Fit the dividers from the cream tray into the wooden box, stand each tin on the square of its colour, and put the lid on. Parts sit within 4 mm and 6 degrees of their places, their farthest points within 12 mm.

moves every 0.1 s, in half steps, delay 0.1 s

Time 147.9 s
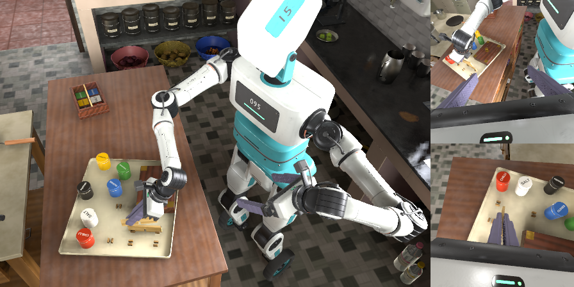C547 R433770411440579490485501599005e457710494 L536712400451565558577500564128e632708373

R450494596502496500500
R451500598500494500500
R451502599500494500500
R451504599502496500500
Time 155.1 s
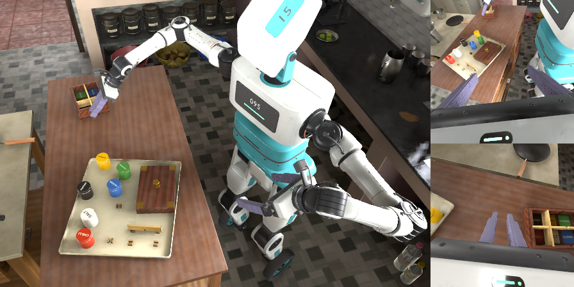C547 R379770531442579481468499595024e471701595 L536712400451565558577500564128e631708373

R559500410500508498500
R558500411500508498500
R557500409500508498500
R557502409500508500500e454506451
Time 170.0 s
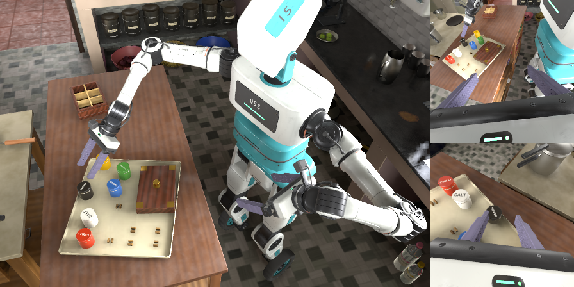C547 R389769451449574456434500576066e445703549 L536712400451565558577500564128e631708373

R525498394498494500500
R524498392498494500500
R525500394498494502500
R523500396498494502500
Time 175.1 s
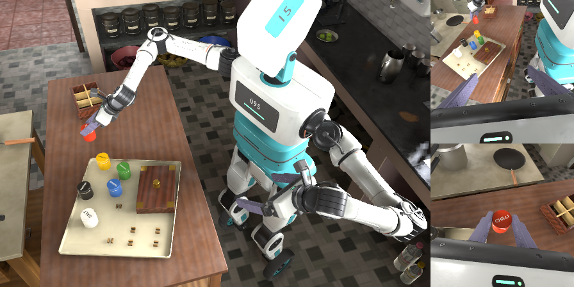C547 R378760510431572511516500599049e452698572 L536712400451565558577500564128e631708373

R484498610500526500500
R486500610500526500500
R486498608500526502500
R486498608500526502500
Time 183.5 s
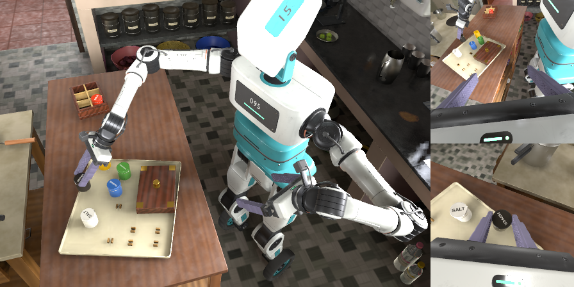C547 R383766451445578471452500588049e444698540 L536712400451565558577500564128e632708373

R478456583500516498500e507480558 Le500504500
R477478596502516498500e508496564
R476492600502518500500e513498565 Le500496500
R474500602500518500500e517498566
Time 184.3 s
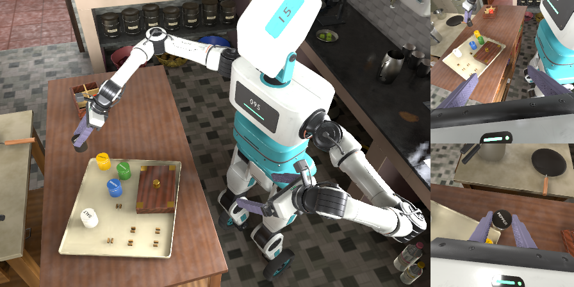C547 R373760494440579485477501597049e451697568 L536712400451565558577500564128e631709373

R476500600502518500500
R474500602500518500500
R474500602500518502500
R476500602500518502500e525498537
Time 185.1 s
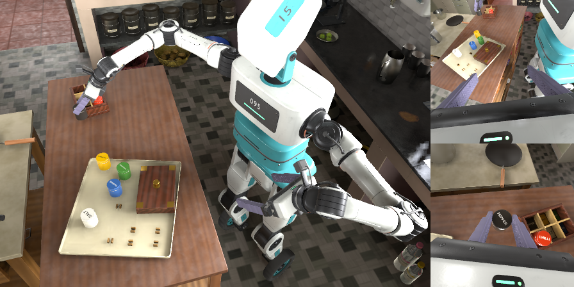C547 R362760539439579502503500600049e461699585 L536712400451565558577500564128e632708373

R478502600500516500500
R478504600500516502500
R481508586500514502500
R486514563500508500500
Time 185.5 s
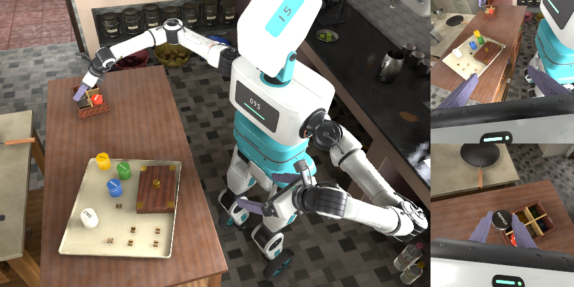C547 R357761560439579509515500599049e464700589 L536712400451565558577500564128e632708373

R490512537
R497508515
R500502502
hold
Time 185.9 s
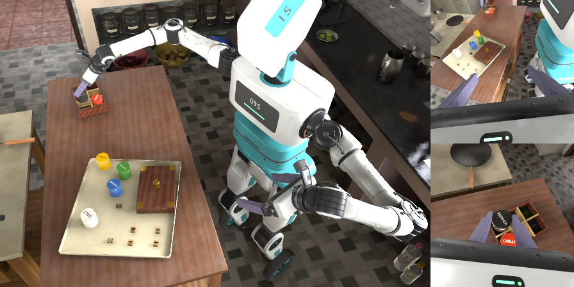C547 R356763565439579509516500599049e465700590 L536712400451565558577500564128e632708373

hold
hold
hold
R499498496
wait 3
R502508500
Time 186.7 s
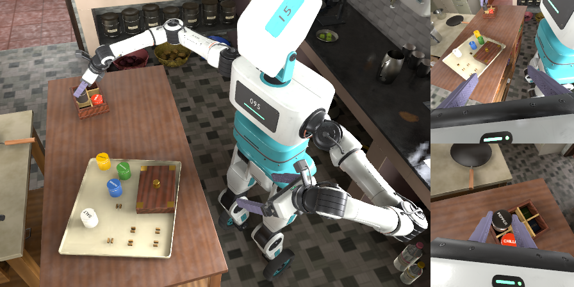C547 R356763565439579510516500599049e465700589 L536712400451565558577500564128e632708373

R502516500
R500526500
R500532500
R500534500
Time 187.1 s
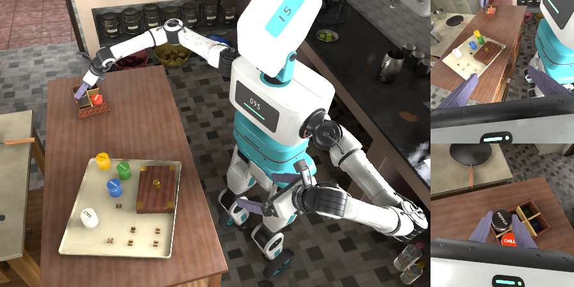C547 R356766565439579510516500599049e464700589 L536712400451565558577500564128e632708373

R500532500
R502536502
R502538502
R500530500
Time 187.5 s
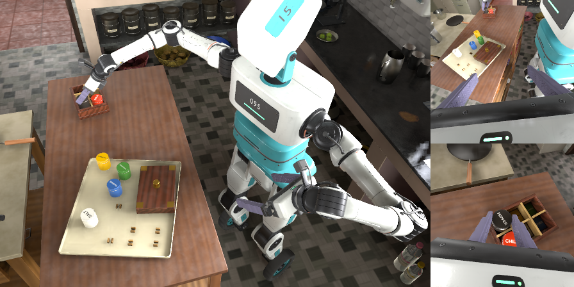C547 R356774565439579510516500599049e463701588 L536712400451565558577500564128e632708373

R500518498
R500508500
hold
hold
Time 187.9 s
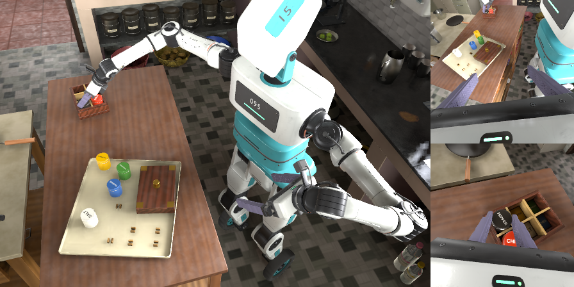C547 R356779565439579509516500599049e463702587 L536712400451565558577500564128e632708373

hold
R500504500500500498517
hold
hold
hold
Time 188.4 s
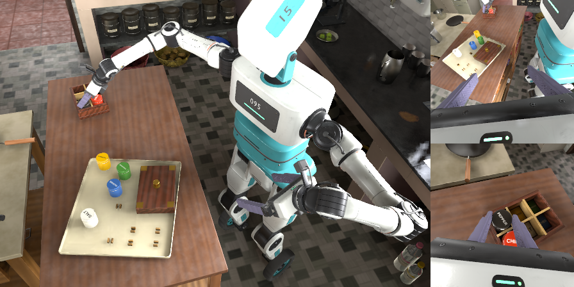C547 R356779565439579509516500599061e462702587 L536712400451565558577500564128e632708373

R502486500
R502462500
R512452479500496500500
R528458442500490500500
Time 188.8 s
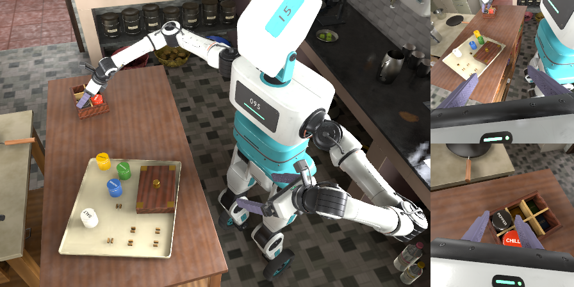C547 R356774564439579509515500599066e464701589 L536712400451565558577500564128e632708373

R542472416500486500500
R548488405500482500500
R549498402500480500500
R549502402500480498500
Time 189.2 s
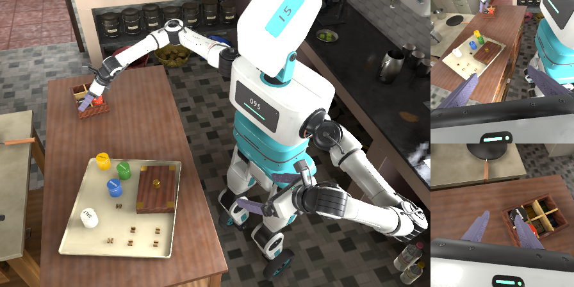C547 R366769545438579502503500600066e465701590 L536712400451565558577500564128e632708373

R549500402500478498500e489492488 Le500500498
R551500402500478498500
R551500402500480498500
R551504402500480498500
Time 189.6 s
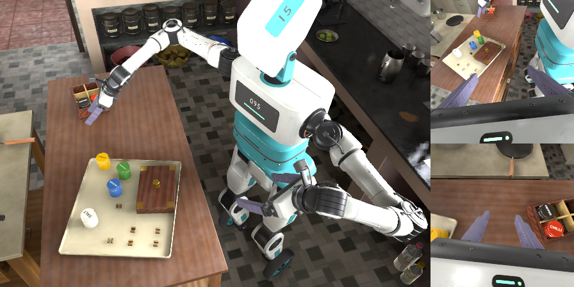C547 R377769524440579492487500599066e462700587 L536712400451565558577500564128e632708373

R549500401500478500500
R551500402500478500500
R552500404500480498500
R552500404500480498500e472492457 Le500502500
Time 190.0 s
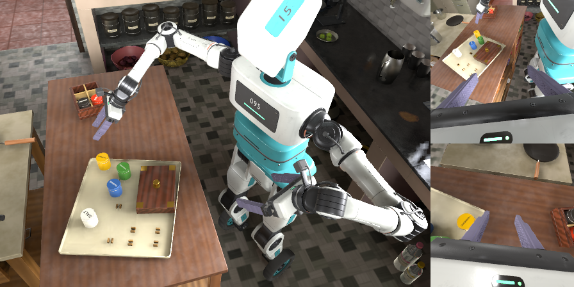C547 R389769502442579483471500596066e457700580 L536712400451565558577500564128e632708373

R551500402500478498500e470492451
R551500402500478498500e471496447
R552502404500480498500e473496443
R552500404500480500500e474494440
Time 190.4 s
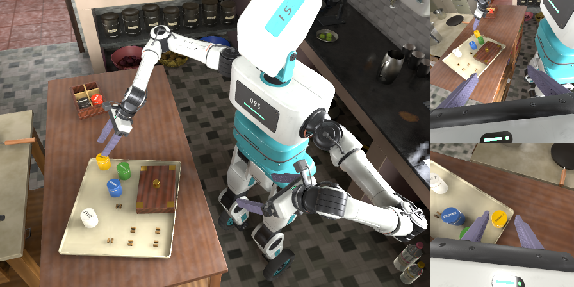C547 R400769480446580474456500590066e450698568 L536712400451565558577500564128e631708373

R551502402500480500500e476496438
R549504402500480500500e478500429
R542508416500484500500e483502434
R529516438500490498500
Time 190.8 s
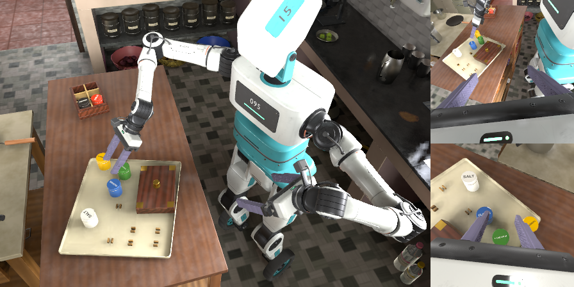C547 R411770459450580467444499583066e445698553 L536712400451565558577500564128e631709373

R516516463
R507506484498498500500
hold
hold
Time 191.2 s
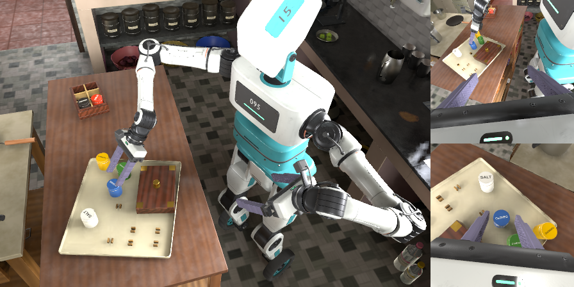C547 R414772452452580465441500581066e445699548 L536712400451565558577500564128e631709373

hold
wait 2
R498502502
hold
hold
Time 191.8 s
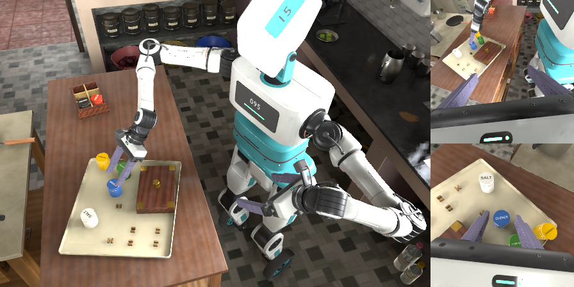C547 R414772452452580465441500581066e445699549 L536712400451565558577500564128e631709373

hold
R495522495
R488542491
R488546491
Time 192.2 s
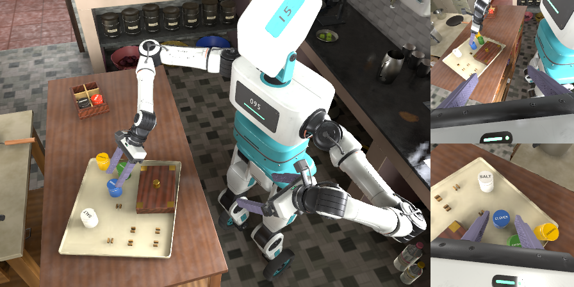C547 R413775451452580465441500581066e445700548 L536712400451565558577500564128e631709373

R490534492
R495518495
hold
R500500500
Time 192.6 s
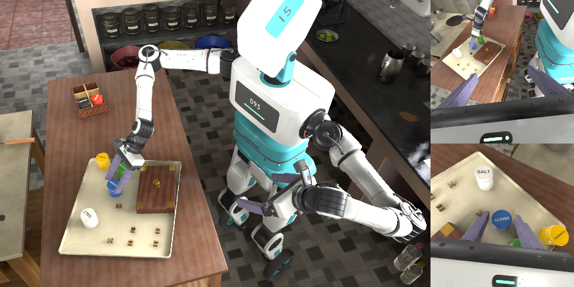C547 R411782450452580465441500581066e444704545 L536712400451565558577500564128e631709373

hold
R500500500500500500478
hold
hold
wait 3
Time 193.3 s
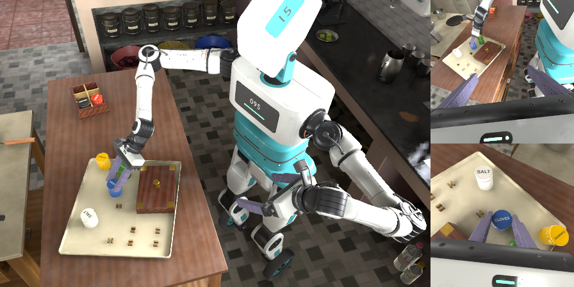C547 R411782450452580465441500581049e444704545 L536712400451565558577500564128e631709373

R500496500
R500478500
R498454502500502500500e499472506
R495428513500508500500
R488412529500514500500
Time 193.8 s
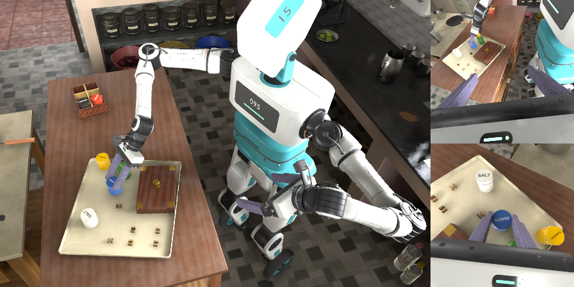C547 R411777450452580465441500581049e444701546 L536712400451565558577500564128e631709373

R477426559500518500500
R467448581500520500500
R461474597500522500500e519488565
R458490604500524500500 Le500500500
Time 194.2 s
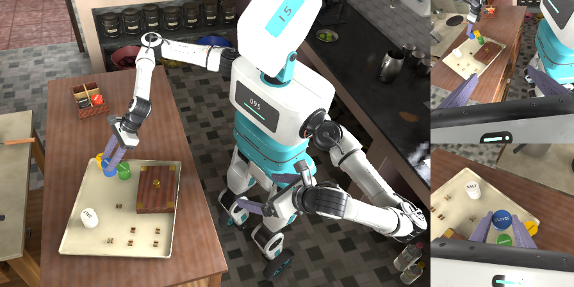C547 R406760465447580472454501589049e447695560 L536712400451565558577500564128e631709373

R459498606502524500500
R461500605502524500500
R461502605500524500500
R461500605500522500500
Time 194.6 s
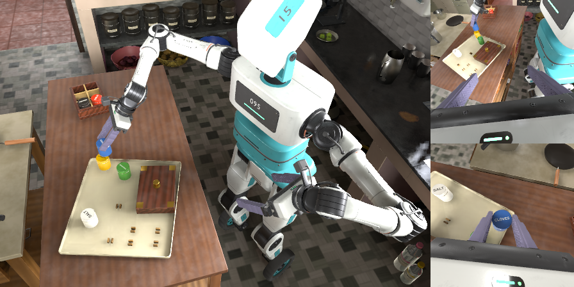C547 R397760488443580482471500596049e454696574 L536712400451565558577500564128e631708373

R461500605500522500500
R461500605500524502500
R461500605502524502500
R461500605502524500500
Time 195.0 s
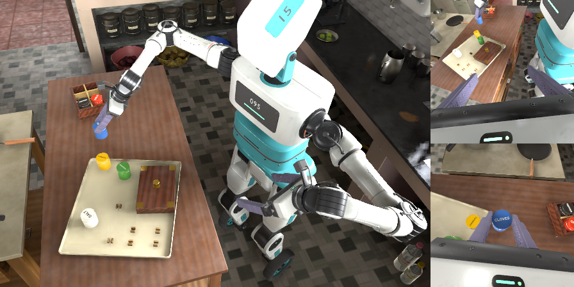C547 R389760509441580491486501599049e460698583 L536712400451565558577500564128e631708373

R461500605500524500500
R461500605500522500500
R461500605500522500500
R463498605500524502500
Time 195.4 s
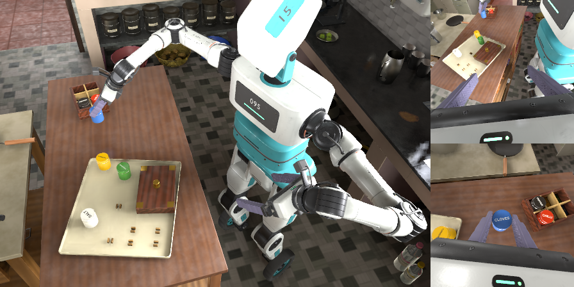C547 R379760536441581503506500600049e467700592 L536712400451565558577500564128e631708373

R463498605502524502500
R462500603502522500500
R463500605500522500500
R463500605500524502500
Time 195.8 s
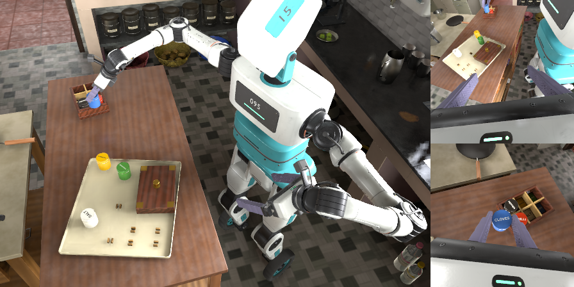C547 R371760559443581514523500597049e470700595 L536712400451565558577500564128e631708373

R463498605500524502500
R462498603500522500500
R462502603502522500500
R463506599502522502500
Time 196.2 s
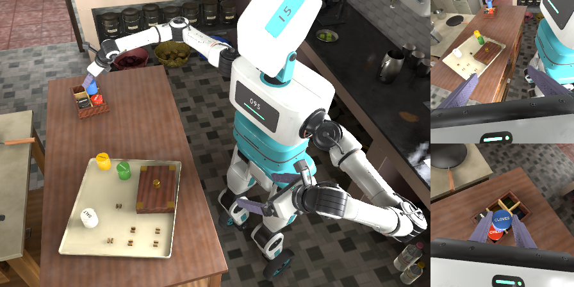C547 R363760580445581522538500592049e469700594 L536712400451565558577500564128e631708373

R471510580500514502500
R481514553500506502500
R490510527
hold
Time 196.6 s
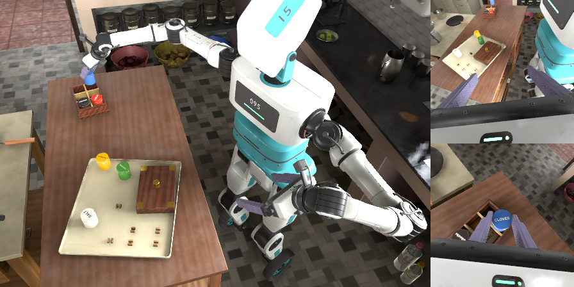C547 R357763598448581528548500588049e466701591 L536712400451565558577500564128e631708373

hold
hold
hold
hold
R500506498
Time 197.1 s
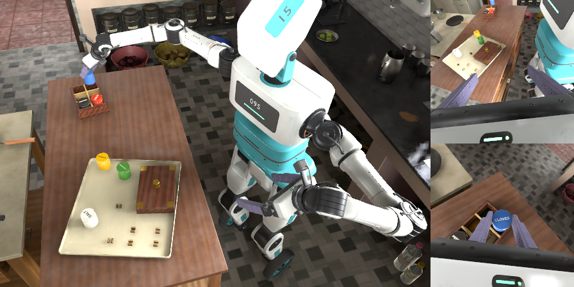C547 R356763599448580529548500588049e466701590 L536712400451565558577500564128e631708373

R502516498
R502526500
R500532500
R500534500
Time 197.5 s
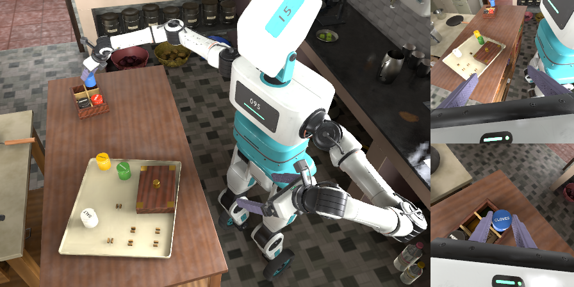C547 R357768599448580529548500588049e465701590 L536712400451565558577500564128e631708373

R500534498
R500538500
R502538500
R500528500
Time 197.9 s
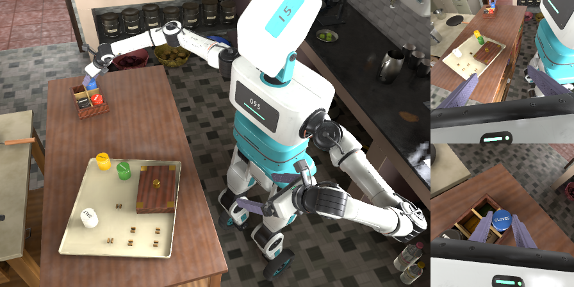C547 R357777598448580529548500588049e464703588 L536712400451565558577500564128e631708373

R500518500
hold
hold
hold
R500504500502500500517
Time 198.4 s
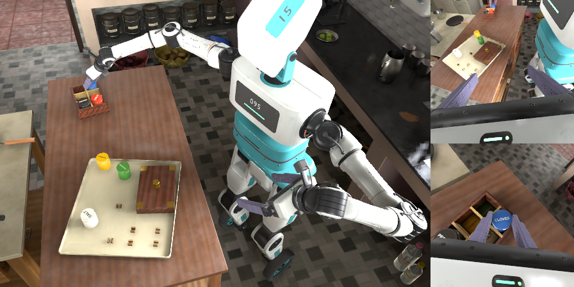C547 R356779598447580529548500588049e463703588 L536712400451565558577500564128e631708373

hold
hold
hold
hold
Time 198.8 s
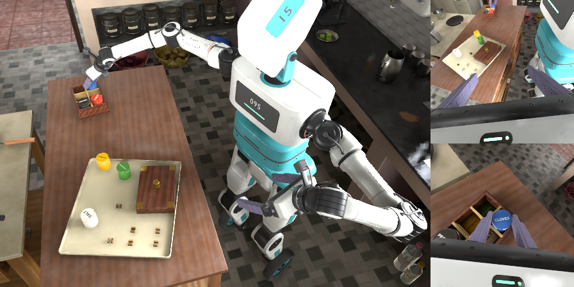C547 R357779598448580529548499588059e463703588 L536712400451565558577500564128e631708373

hold
R502486500
R502464498
R505454478500496500500
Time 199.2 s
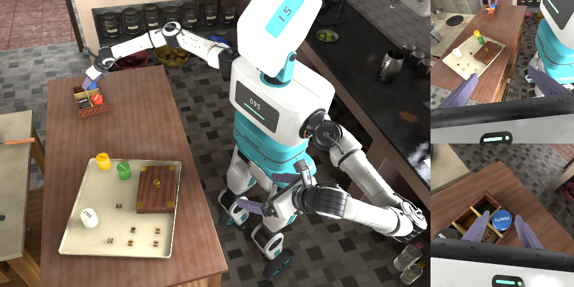C547 R357777598448580529548499588066e463703588 L536712400451565558577500564128e631708373

R511458442500490500500
R519472412500486500500
R522486399500482500500
R523496396500478500500
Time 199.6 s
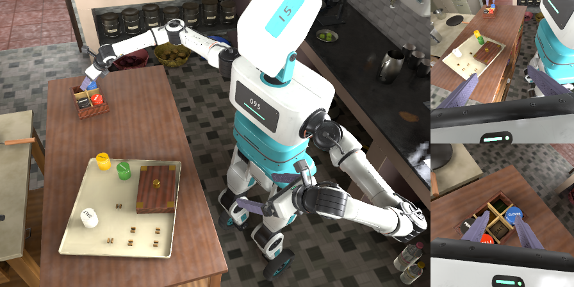C547 R360769581444580524539499592066e467701591 L536712400451565558577500564128e631708373

R523502396500478500500
R523502396500480500500
R523500394498480500500
R523500394498478500500
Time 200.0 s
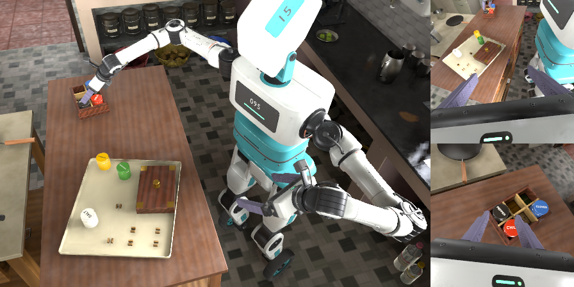C547 R366769558441579515523500597066e466702591 L536712400451565558577500564128e631708373

R523502394500478498500
R523502394500478498500
R523500394500478500500e478496476
R523500396500478500500e477494472 Le500500500
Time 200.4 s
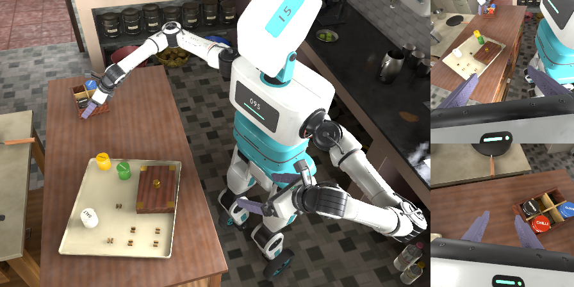C547 R370769537440580506509499600066e463702587 L536712400451565558577500564128e631708373

R523500396498478500500e474498469
R525500396498480500500
R525498394500480500500
R525500394500478500500
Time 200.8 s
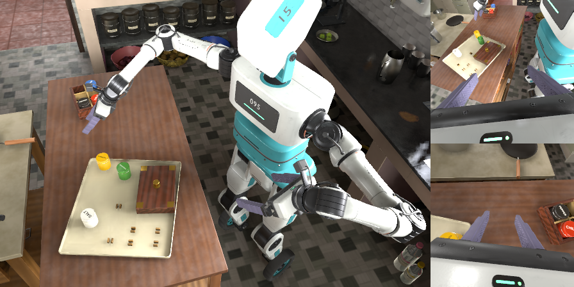C547 R376769511439579495491500600066e455702577 L536712400451565558577500564128e631709373

R523500396498478500500
R525502396498478500500
R525502396500478500500e473498443
R525500396500478500500 Le500496500
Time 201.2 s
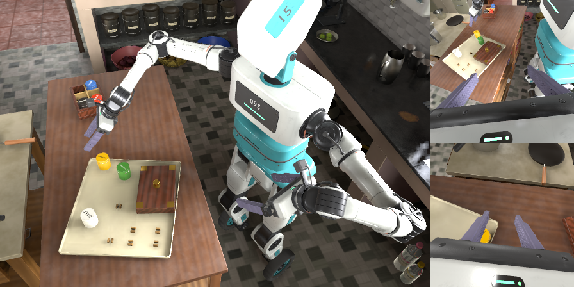C547 R382769487441579484474500597066e450703566 L536712400451565558577500564128e631709373

R525498396498478500500
R525500396498478500500
R525500396500480500500
R527500395500480502500
